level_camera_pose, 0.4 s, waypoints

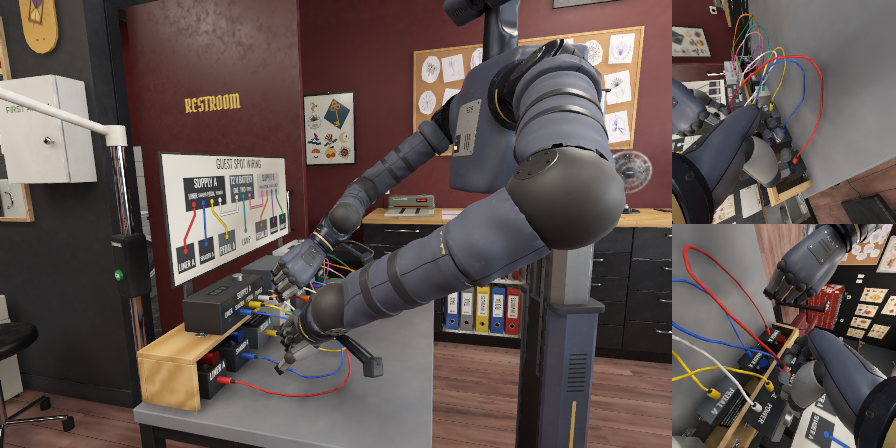R -131 274 755, -67 67 32, -27 19 -94, 1, tips 16 35 106, 18 57 108, 6 45 64, -10 42 57, -22 42 51. L -109 354 610, -71 69 12, -25 -8 -97, 7, tips 18 -31 106, 18 -63 108, 6 -43 74, -10 -40 66, -22 -39 59. Base. Camera 435, 0 16 99, 100 3 0
R467568439433567532473519406001t500500500i500500500m500500500r500500500l500500500 L473588402429569512475492403007t500500500i500500500m500500500r500500500l500500500 B500500500

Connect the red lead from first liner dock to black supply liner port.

R456570425433567532474519405000t501507497i501493496m500500499l501500499 L476586388427568497506501400007
